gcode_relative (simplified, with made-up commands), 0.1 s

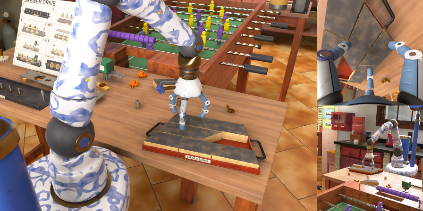R 402 -195 68, -1 1 -100, 100 4 -1, 96, tips 0 -57 147, 48 28 147, -48 28 147. Base. Camera -390 -392 627, 79 29 -54, 34 -94 -1

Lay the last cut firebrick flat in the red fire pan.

G91 G1 X22.4 Y12.5 Z4.7 A-0.1 B0.0 C1.7 S97.1
